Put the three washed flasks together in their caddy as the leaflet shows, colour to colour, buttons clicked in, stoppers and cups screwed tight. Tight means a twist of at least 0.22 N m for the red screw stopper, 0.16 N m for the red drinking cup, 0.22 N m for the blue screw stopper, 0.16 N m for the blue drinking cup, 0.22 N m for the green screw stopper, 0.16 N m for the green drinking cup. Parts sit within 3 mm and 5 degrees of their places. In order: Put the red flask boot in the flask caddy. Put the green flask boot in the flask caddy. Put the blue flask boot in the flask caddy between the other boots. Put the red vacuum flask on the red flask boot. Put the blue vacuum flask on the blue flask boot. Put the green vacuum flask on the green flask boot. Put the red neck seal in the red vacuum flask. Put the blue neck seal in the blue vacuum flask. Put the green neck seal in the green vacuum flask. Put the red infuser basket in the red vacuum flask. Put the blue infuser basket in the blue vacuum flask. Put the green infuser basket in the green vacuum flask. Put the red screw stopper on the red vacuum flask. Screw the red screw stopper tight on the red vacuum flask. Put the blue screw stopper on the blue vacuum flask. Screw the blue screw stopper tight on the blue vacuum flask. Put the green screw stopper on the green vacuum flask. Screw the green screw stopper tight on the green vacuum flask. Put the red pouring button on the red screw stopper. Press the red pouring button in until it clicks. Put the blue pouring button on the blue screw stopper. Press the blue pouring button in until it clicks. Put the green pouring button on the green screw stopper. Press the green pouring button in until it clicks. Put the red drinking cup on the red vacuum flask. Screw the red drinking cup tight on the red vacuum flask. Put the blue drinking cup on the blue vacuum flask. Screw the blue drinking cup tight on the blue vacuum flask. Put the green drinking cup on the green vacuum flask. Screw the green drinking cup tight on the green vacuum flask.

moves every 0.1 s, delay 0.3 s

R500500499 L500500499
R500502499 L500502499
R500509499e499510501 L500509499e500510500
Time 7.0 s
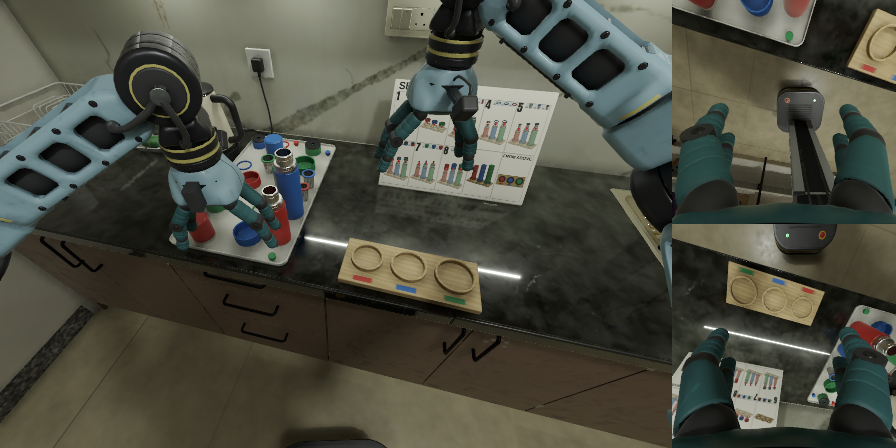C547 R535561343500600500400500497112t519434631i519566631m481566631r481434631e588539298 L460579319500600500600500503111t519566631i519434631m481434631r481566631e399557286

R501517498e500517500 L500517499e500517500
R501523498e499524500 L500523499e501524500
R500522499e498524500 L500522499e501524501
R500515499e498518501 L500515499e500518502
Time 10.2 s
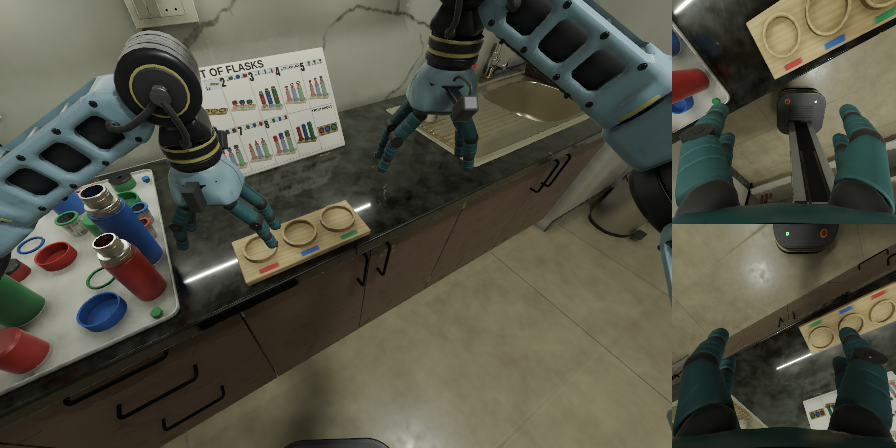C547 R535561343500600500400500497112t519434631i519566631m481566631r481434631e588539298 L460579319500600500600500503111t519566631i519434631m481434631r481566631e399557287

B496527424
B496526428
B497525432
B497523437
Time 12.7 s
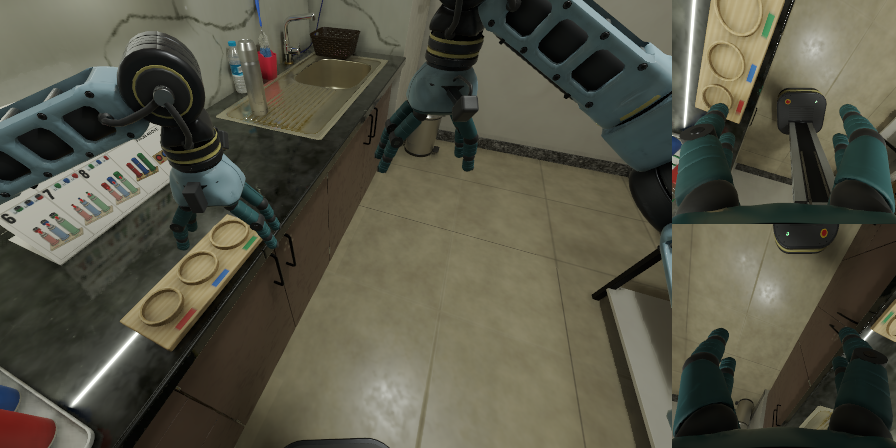C547 R535561343500600500400500497112t519434631i519566631m481566631r481434631e588539298 L460579319499600500600501503111t519566631i519434631m481434631r481566631e395541282

Le501488496
hold
hold
hold
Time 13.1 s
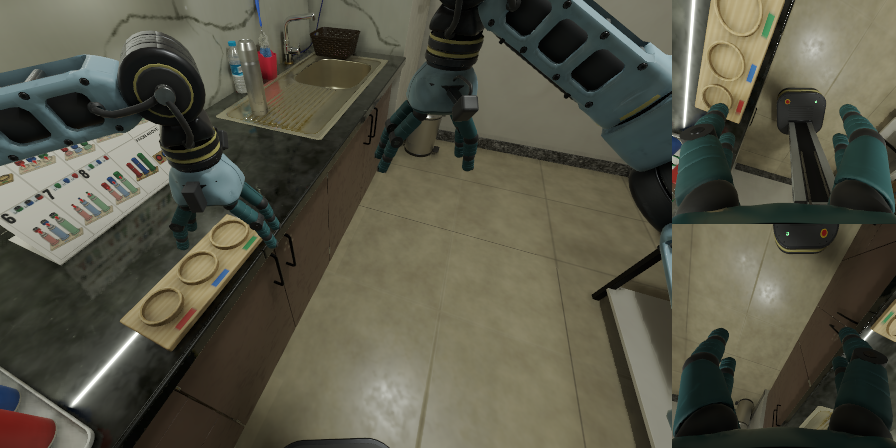C547 R535561343500600500400500497112t519434631i519566631m481566631r481434631e588539298 L460579319500600500600500503111t519566631i519434631m481434631r481566631e395532279

R489510497499498504500t500503500i500497500m500497500r500503500e500500500 L496492501t500497500i500504500m500504500r500496500
R478521495497496509500t500512500i500488500m500488500r500512500e502500499 L488484505t500488500i500512500m500512500r500488500
R468530493495494514500e503501499 L471481512t500488500i500512500m500512500r500488500
R463533490494494516500t500511500i500489500m500489500r500511500e503507500 L454484516500499500500t500489500i500511500m500511500r500489500
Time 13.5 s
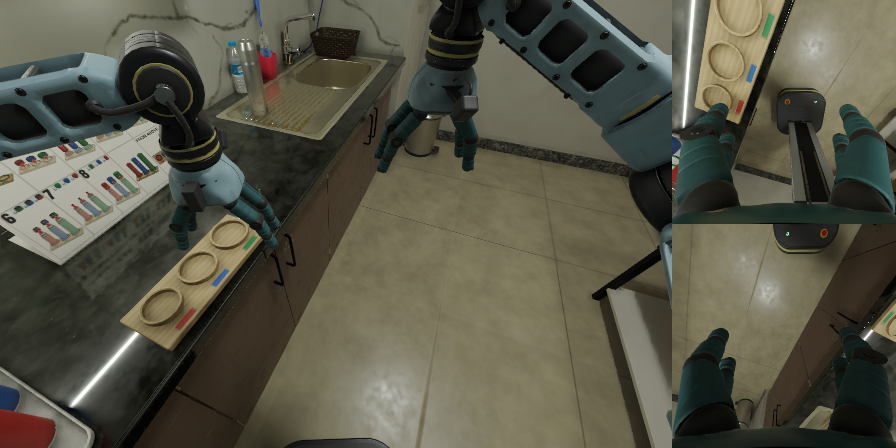C547 R534562343499600499400499496112t519435631i519565631m481565631r481435631e588539298 L460578319500600500600500503111t519566631i519435631m481435631r481566631e395531278

R458535487493494518500t500511499i500490499m500490499r500510499e500516503 L438491511t500489500i500511500m500511500r500489500
R454536483492495520500t500511500i500489500m500489500r500511500e500525504 L429498502500498501500t500497501i500504501m500504501r500496501
R451535478490496522500t500502500i500497500m500497500r500503500 L425504487500498501500t500489501i500517501m500517501r500483501
R450533474489497524500t500510500i500483500m500483500r500517500 L427507476500498501500t500497500i500503500m500503500r500496500
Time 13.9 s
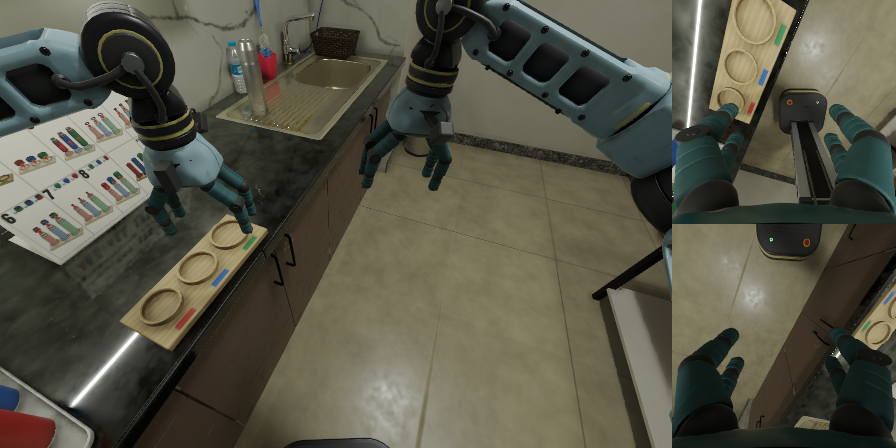C547 R521574339482598492402481490087t519449631i519552631m481552631r481448631e588541298 L445573324501600500600499504087t519551631i519448631m481448631r481552631e390532273

R449530470488498526500t500503500i500496500m500496500r500504500 L429510468500498501500t500498499r500498499
R449527468487500527500t500513499i500482499m500482499r500518499 L431510464500498501500t500499499i500503499m500503499r500497499
R450522466485502527500t500499500i500503500m500503500r500497500 L431511464500498501500t500489499i500517498m500517498r500483498
R451518464483504527500 L431511466500498501500t500497500i500504500m500504500r500495500
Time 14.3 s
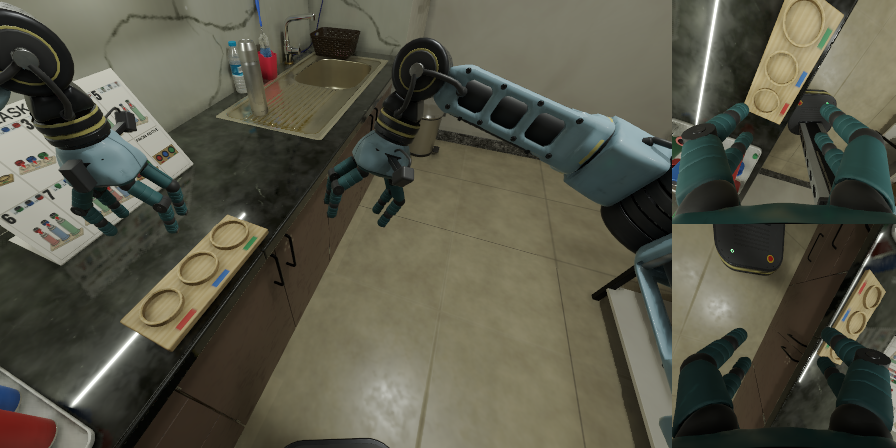C547 R505585332460590480410458489069t519457631i519542632m481542632r481458632e588552300 L422575319501600500600499506071t519544632i519457632m481457632r481543632e379541255

R454512464481506527500m500507500 L430510468499498502500t500503500i500495500m500495500r500505500
R456508465480508527500 L429510469499497502500t500507500i500490500m500490500
R460503468479510527500t500499500 L428509470e501519467
R463500470478512526500 L428509471499497501500e502516473
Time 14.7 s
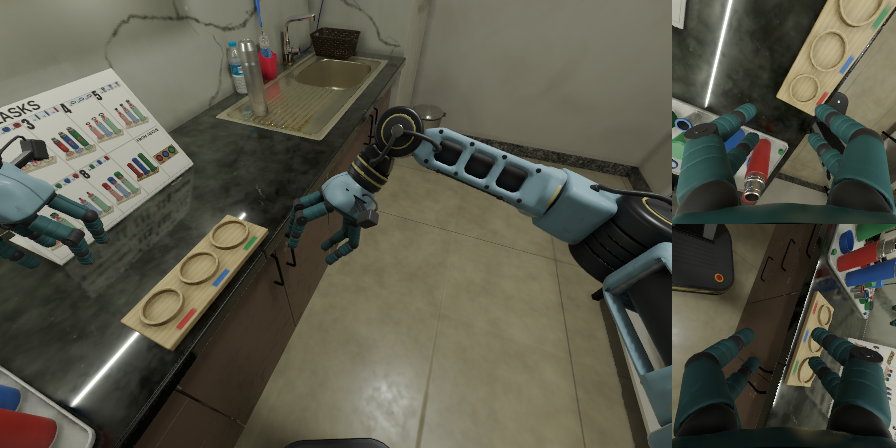C547 R486592320434567466428431502065t519459631i519540632m481540632r481460632e587567299 L397579307502600501600498508059t519539631i519464631m481464631r481535631e374551236

R468497474476515524500 L428509470e503515477
R472496478475516522500 L429510468499498502500e503507479
R477496483474517520500 L433512463500498502500e504501475
R481497487474518518500 L438514457500497502500e505493471
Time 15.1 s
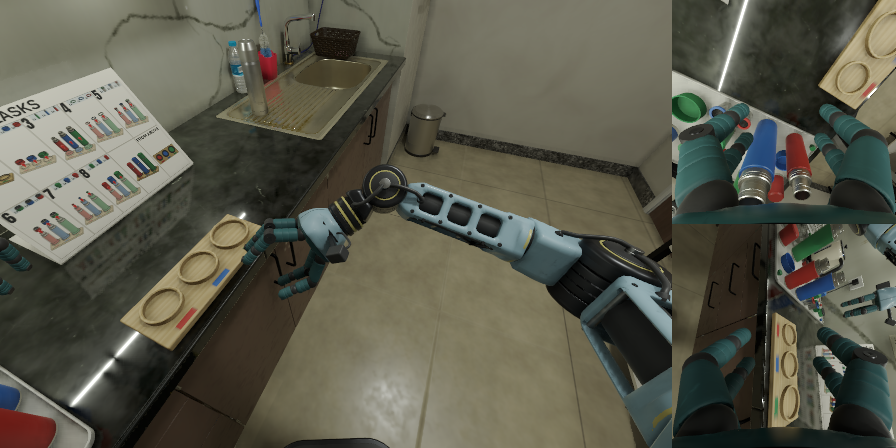C547 R469592308412529464458416534069t519458631i519543632m481542631r481457632e587582293 L368582296502600500599498512073t519545631i519455631m481455631r481545631e374557225

R485499490473519515500 L446517448500497502500e507487465
R488501493473520513500 L455519440e511484459
R492505496473519510500 L466521434499498502500e515488455
R496508498473519508500 L475523430500498502500
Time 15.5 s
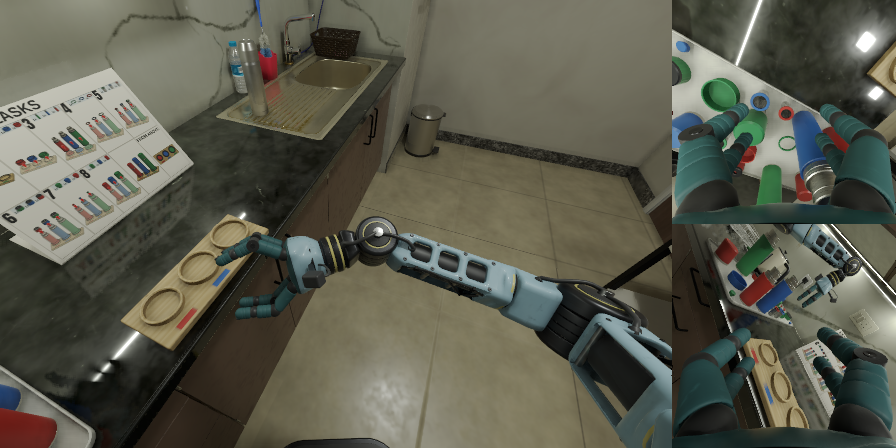C547 R462590303402499480487426566069t519458631i519543632m481542631r481457632e586595285 L345588281502600501599498515073t519545631i519455631m481455631r481545631e376556215

R499512499473518506500 L482527429500498502500
R501515499474518505500 L486530431500498501500e523504461
R502518498475516503500 L489535440e521507469
R503520497476515501500 L492538452e516509478
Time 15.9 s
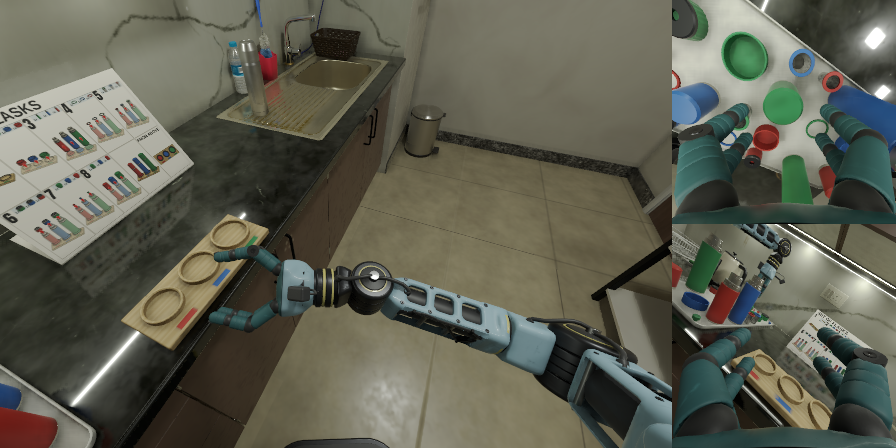C547 R459592303401487502509449585069t519458631i519543632m481542631r481457632e586604275 L335596261501600501599499517073t519545631i519455631m481455631r481545631e383553199

R504521496478513499500e500509482 L496534469e510509487
R505521495479512498500e499510479 L499527484
R505521493481510498500e499509479 L501515494
R505519493484509498500e499507484
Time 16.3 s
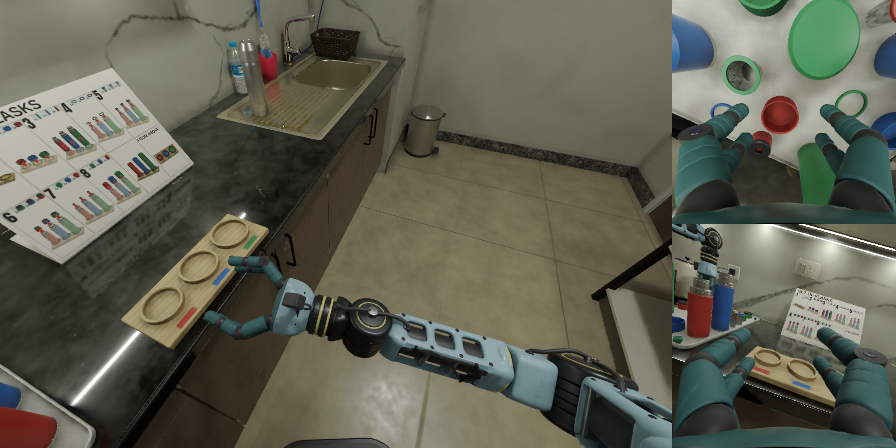C547 R459598304404489526528478593069t519458631i519543632m481542631r481457632e586609269 L331608240500600501598499518073t519545631i519455631m481455631r481545631e390555190

R504512495490506499500
hold
hold
hold
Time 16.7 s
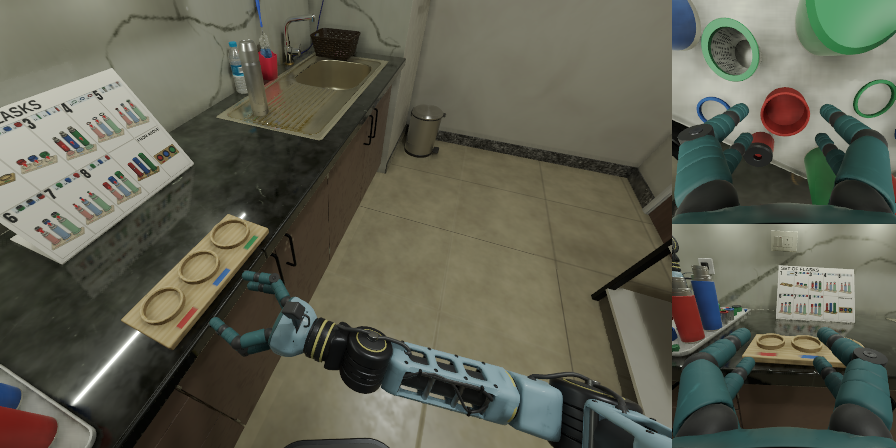C547 R461607302408499540540499592069t519458631i519543632m481542631r481457632e586612262 L331614238500600500598500518073t519545631i519455631m481455631r481545631e390557189

hold
R501500500
hold
L501498500
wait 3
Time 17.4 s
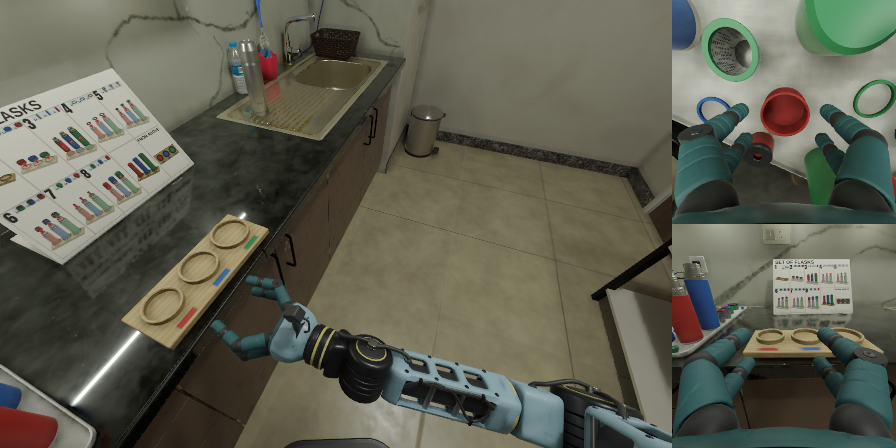C547 R461607302408500540540500592069t519458631i519543632m481542631r481457632e586612262 L331614238500600500598500518073t519545631i519455631m481455631r481545631e390557189

L502508500t500495500i500505500m500505500r500496500
L503517499
L502520499
L501516499t500495500i500505500m500505500r500496500
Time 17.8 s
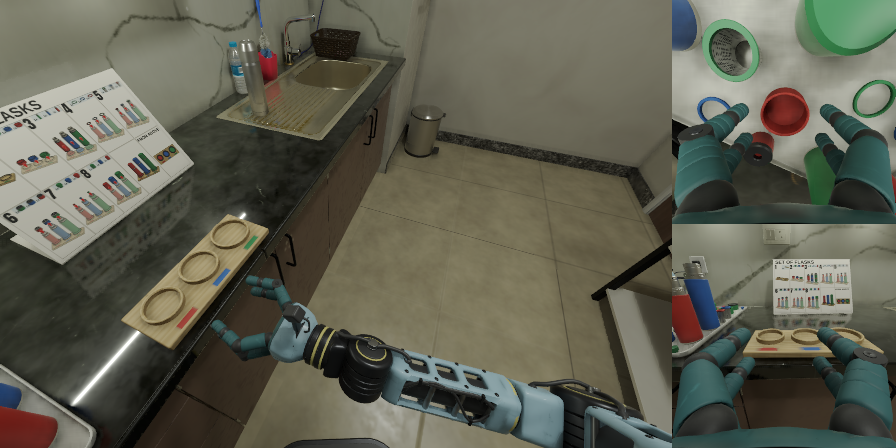C547 R461607302408500540540500592069t519458631i519543632m481542631r481457632e586612262 L331616238500600500598500518070t519543631i519457631m481457631r481544631e390557189

L501509500t500495500i500505500m500505500r500496500
Lt500495500i500505500m500505500r500496500
Lt500495500i500505500m500505500r500496500
L501500499499500500500t500495500i500505500m500505500r500495500
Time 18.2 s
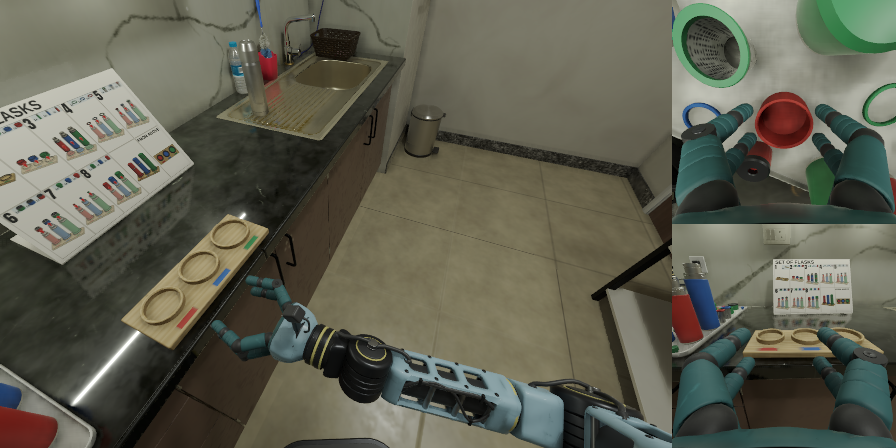C547 R461607302408500540540500592069t519458631i519543632m481542631r481457632e586612262 L331621238500600500598500518060t519538631i519462631m481462631r481540631e390558190

Lt500495500i500505500m500505500
Lt500498500i500505500m500505500r500495500
Lt500501500i500500499m500500499r500495500
L501499499t500499500i500501500m500501500r500499500
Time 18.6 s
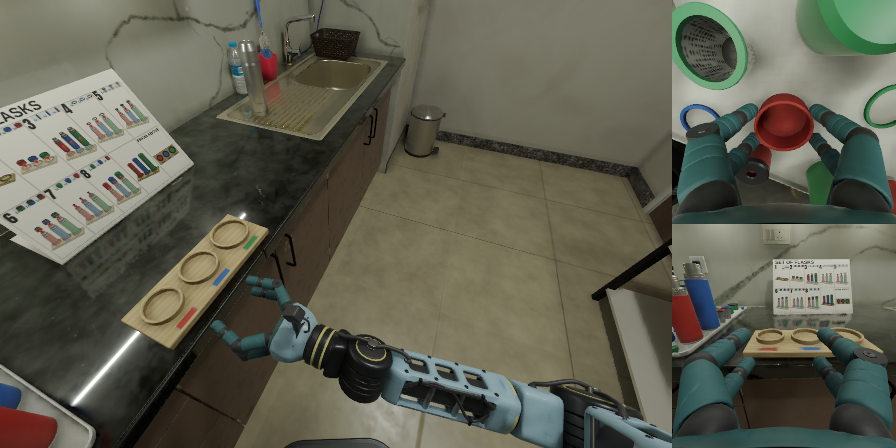C547 R461607302408500540540500592069t519458631i519543632m481542631r481457632e586612262 L331621238500600500598500518051t519533631i519466631m481466631r481535631e390558190

L501494500t500494499i500507499m500507499r500494499
L501489500t500490498i500515497m500515497r500488497
L501484500t500488497i500519496m500519496r500482496e501499499
L501482499
L501486499t500489498r500484497
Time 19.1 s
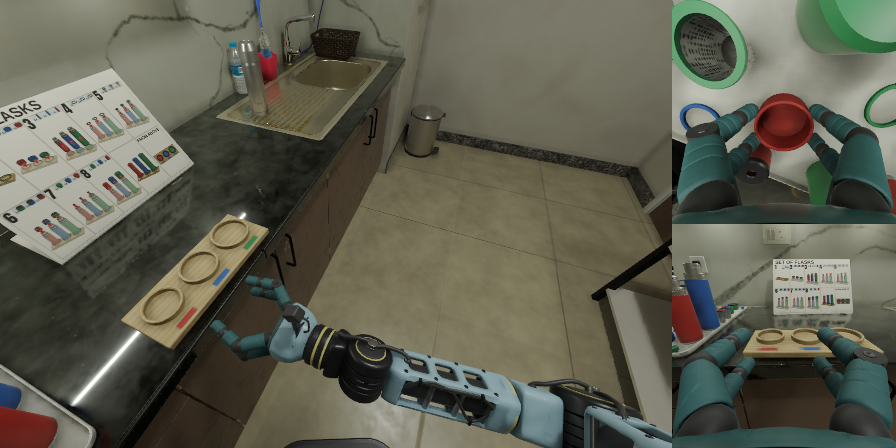C547 R461607302408500540540500592069t519458631i519543632m481542631r481457632e586612262 L331620238500600499598500518049t519532631i519467631m481467631r481533631e390557190

hold
hold
hold
hold
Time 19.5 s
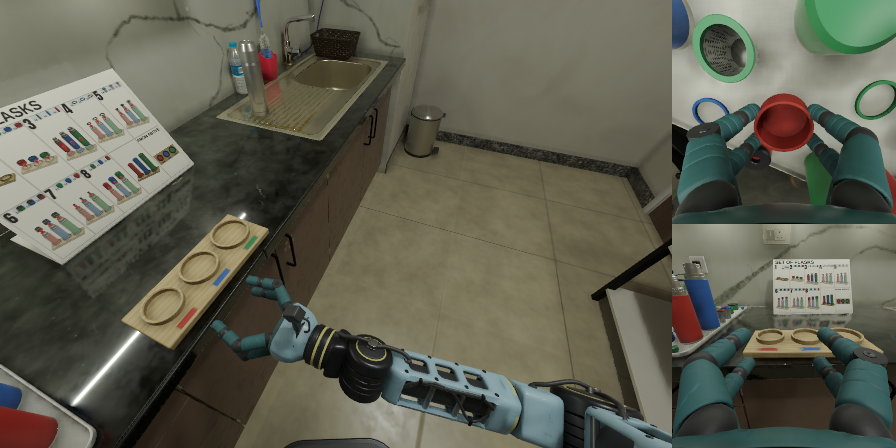C547 R461607302408500540540500592069t519458631i519543632m481542631r481457632e586612261 L331615238500600500598500518047t519531630i519468631m481468631r481533631e390557189

Le499488500
Le499476502
Le498468503
Le499465505
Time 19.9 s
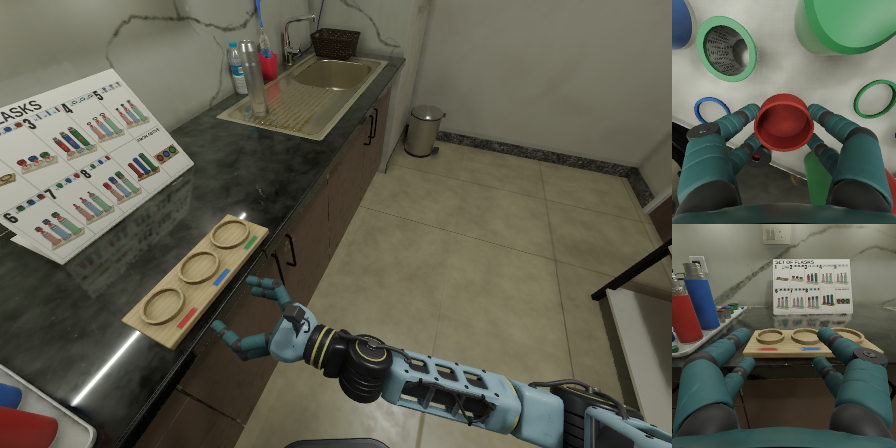C547 R461607302408500540540500592069t519458631i519543632m481542631r481457632e586612262 L331615238500600499598500518047t519531630i519468631m481468631r481533631e390556189

Le498465508
Le499469509
Le499477508
hold
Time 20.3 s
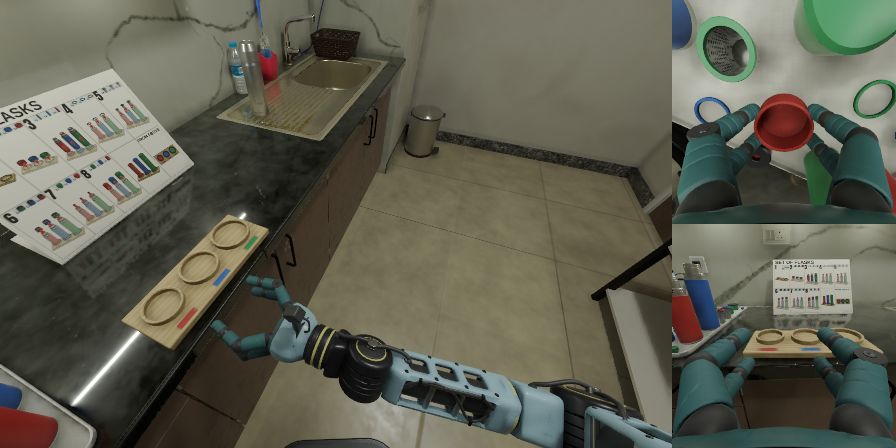C547 R461607302408500540540500592069t519458631i519543632m481542631r481457632e586612261 L331615238500600499598500518047t519531630i519468631m481468631r481533631e390544191

hold
hold
L501489501
L502478504
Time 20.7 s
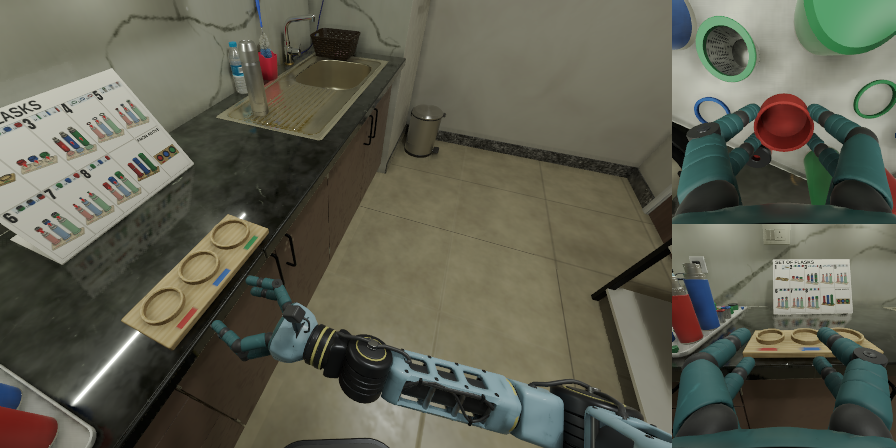C547 R461607302408500540540500592069t519458631i519543632m481542631r481457632e586612261 L331615238500600499598500518047t519531630i519468631m481468631r481533631e389538193

L504464512
L506456523
L508456539
L510463554500501500500
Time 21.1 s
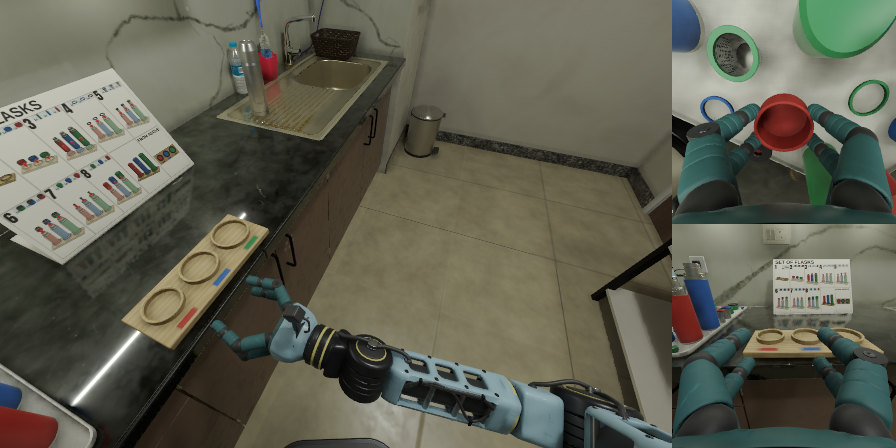C547 R461607302408500540540500592069t519458631i519543632m481542631r481457632e586612262 L332607240500600500598500518047t519531630i519468631m481468631r481533631e390536193

L513475566e480502532
L516486572e478508537
L523494572501501500500e479512537
L532499569
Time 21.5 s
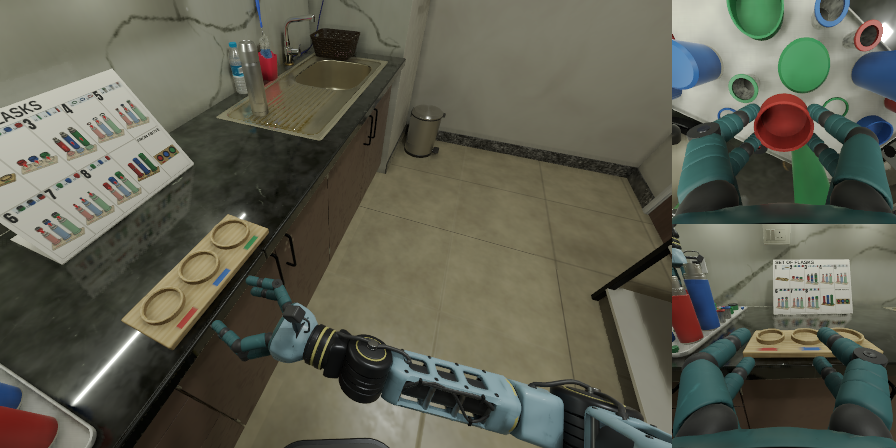C547 R461607302409500540540500591069t519458631i519543632m481542631r481457632e586612261 L334595257500600499598500518047t519531630i519468631m481468631r481533631e386533201

L543503561501502500500
L553506553
L561509542501502500500
L567511533
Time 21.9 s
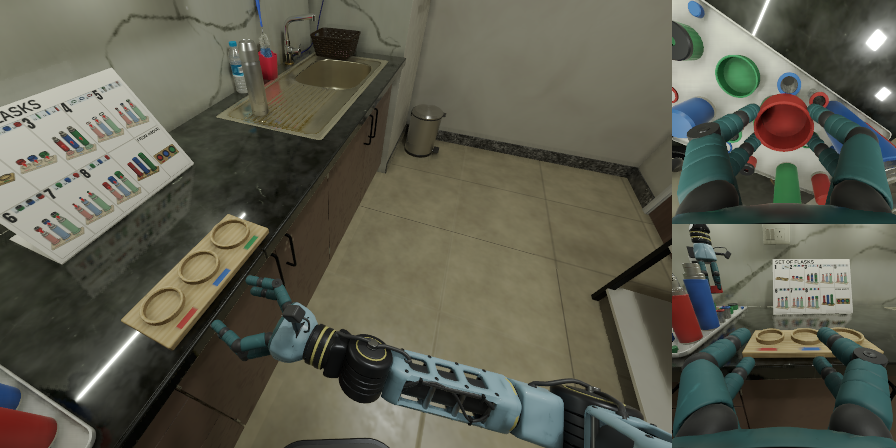C547 R461607302409500540540500591069t519458631i519543632m481542631r481457632e586612261 L347594284500600499599500516047t519531630i519468631m481468631r481533631e379537213

L571514526501502500500
L572515523
L573516521
L573516521501501499500
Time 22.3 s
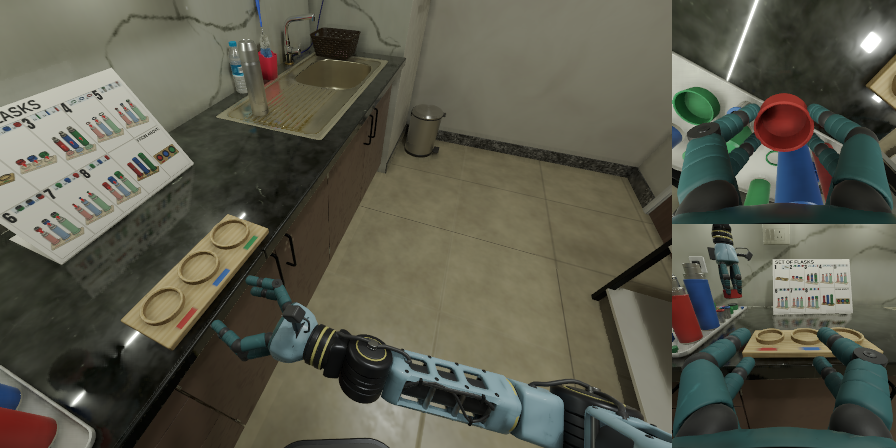C547 R461607302409500540540500591069t519458631i519543632m481542631r481457632e586612261 L370599297499600500599501514047t519531630i519468631m481468631r481533631e377539220

L573517521
L571517522500502499500
L566516520
L558515517
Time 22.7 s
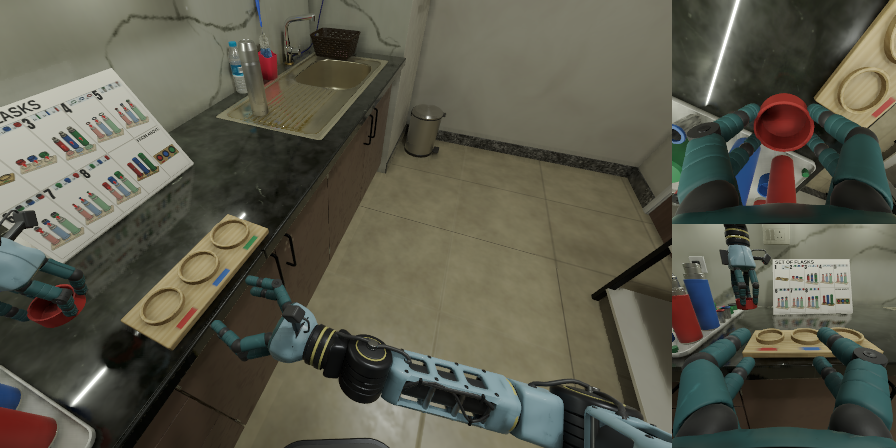C547 R461607302409500540540500591069t519458631i519543632m481542631r481457632e586612261 L396605305499600500599501513047t519531630i519468631m481468631r481533631e374546230

L543514512
L529512507501500499500
L515508503e502506509
L507503500e501500504
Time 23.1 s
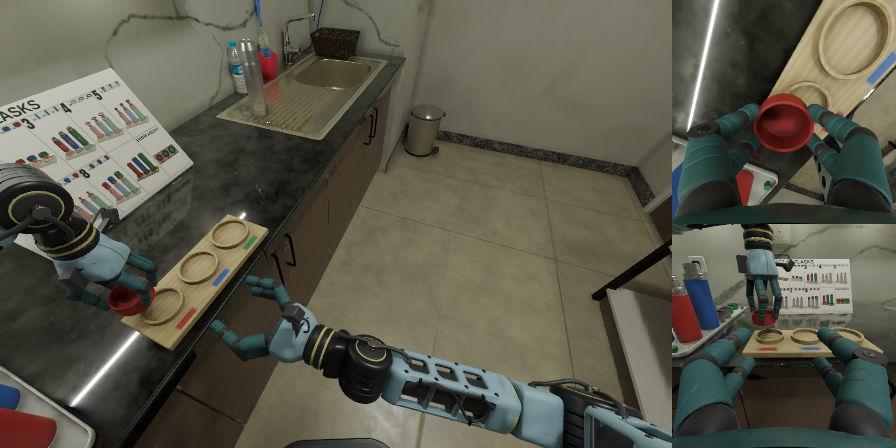C547 R461607301409500540540500591069t519458631i519543632m481542631r481457632e586612261 L413610311499600499599501512047t519531630i519468631m481468631r481533631e375558245

hold
hold
hold
hold
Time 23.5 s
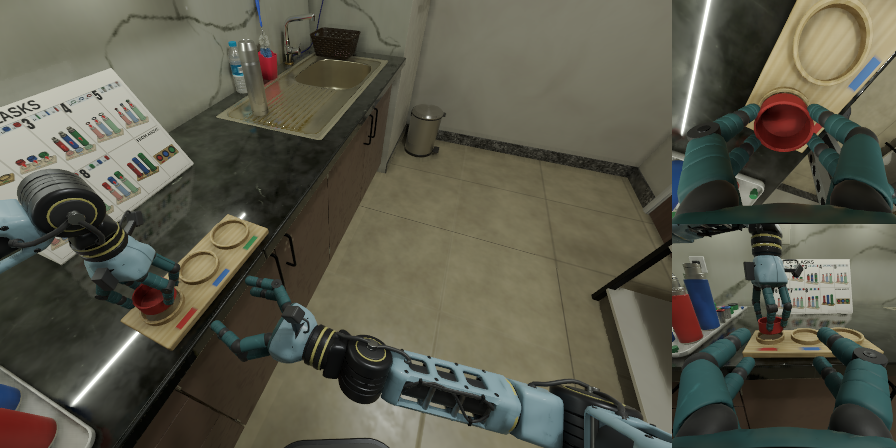C547 R461607301408500540540500592069t519458631i519543632m481542631r481457632e586612261 L417612312500600500599500512047t519531630i519468631m481468631r481533631e376560248

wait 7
Li501518496m501518496r501484497
Li501518496m501518496r501484497
L501501498i501518496m501518496r501484497
L501505497i501518496m501518496r501484497
L501509496i501518496m501518496r501484497
L501512497i501518496m501518496r501484497
L501512498500501500500i501518496m501518496r501484497
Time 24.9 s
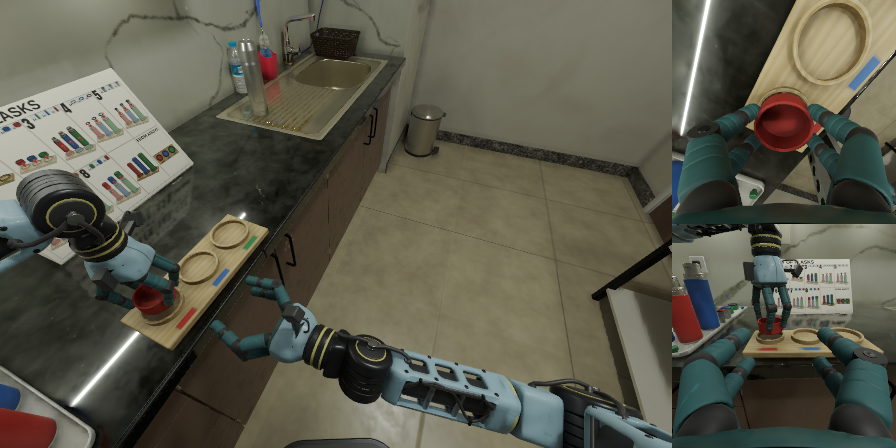C547 R461607301408500540540500592069t519458631i519543632m481542631r481457632e586612261 L417613311500600500599500512047t519531630i519468631m481468631r481533631e375560247

L501509500i501518496m501518496r501484497
L501505499i501518496m501518496r501484497
L501502499i501518496m501518496r501484497
Li501517496m501518496r501484497
